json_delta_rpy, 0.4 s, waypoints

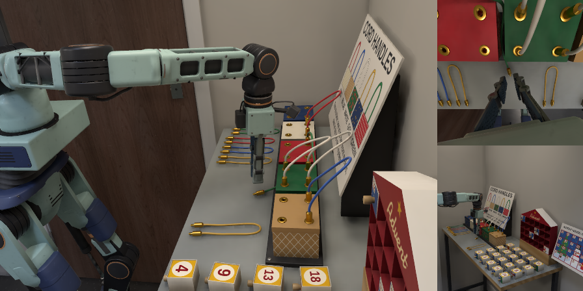R 605 22 70, -8 -1 -100, 27 -96 -1, 21. Base. Camera 725 -816 584, -22 86 -45, 98 19 -11

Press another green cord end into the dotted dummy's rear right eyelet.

{"arm": {"position": {"x": 7.6, "y": 2.6, "z": -15.9}, "rotation": {"roll": 0.0, "pitch": -0.3, "yaw": 0.2}}, "base": {"forward": 0.0, "left": 0.1, "turn_left": 0.0}}
